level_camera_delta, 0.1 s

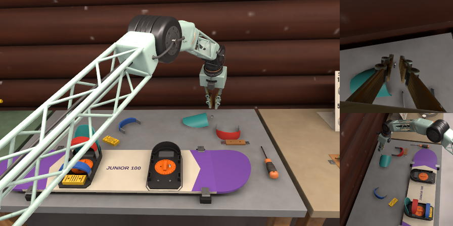R 220 635 1157, 12 94 32, 94 0 -34, 19. Camera 717, -2 51 86, 100 3 0

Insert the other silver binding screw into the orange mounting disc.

R499514501500500500500
